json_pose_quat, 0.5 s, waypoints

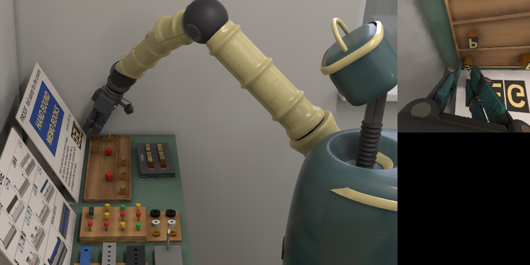R 859 -553 50, 47 -6 -88, 12 99 0, 20. Base. Camera 214 1326 997, 14 -89 -43, -98 -18 5
{"arm": {"position": [0.859, -0.553, 0.050], "rotation": [0.241, 0.061, 0.969, -0.014], "gripper": 0.020}, "base": [0.000, 0.000, 0.000]}

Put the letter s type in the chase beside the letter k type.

{"arm": {"position": [0.859, -0.552, 0.058], "rotation": [0.242, 0.061, 0.968, -0.014], "gripper": 0.000}}
